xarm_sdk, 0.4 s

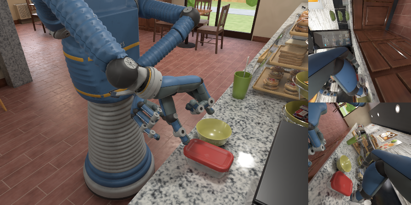R 795 -372 195, 54 14 -83, 12 96 24, 83, tips 26 1 198, 26 149 200, 10 70 120, -18 64 106. L 614 -300 48, 86 4 -51, -7 100 -5, 64, tips 27 -13 198, 27 -137 200, 11 -70 120, -18 -64 107. Camera 1012 -936 632, -49 70 -52, 82 57 -1
right.set_servo_cartesian([794.8, -372.5, 195.3, 163.8, 29.9, 164.8])
right.set_gripper_position(459)
right.move_thumb(26.4, 0.7, 197.9)
right.move_index(26.4, 149.1, 199.9)
right.move_middle(10.4, 69.8, 119.9)
right.move_ring(-18.5, 64.5, 106.3)
left.set_servo_cartesian([613.9, -299.5, 47.7, -174.1, 59.4, -170.8])
left.set_gripper_position(357)
left.move_thumb(26.6, -13.0, 198.2)
left.move_index(26.6, -136.6, 199.8)
left.move_middle(10.6, -70.2, 119.7)
left.move_ring(-18.2, -64.5, 106.7)

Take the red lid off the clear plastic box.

right.set_servo_cartesian([800.9, -353.7, 189.5, 179.7, 30.0, 179.2])
right.set_gripper_position(457)
right.move_thumb(26.7, 0.9, 198.3)
right.move_index(26.9, 148.2, 199.6)
right.move_middle(10.4, 69.8, 120.1)
right.move_ring(-18.5, 64.9, 107.0)
left.set_servo_cartesian([669.9, -351.6, 64.0, -179.7, 75.8, -179.9])
left.set_gripper_position(360)
left.move_thumb(25.8, -12.5, 197.8)
left.move_index(26.6, -136.8, 199.8)
left.move_middle(10.6, -70.1, 119.4)
left.move_ring(-18.2, -64.5, 107.1)
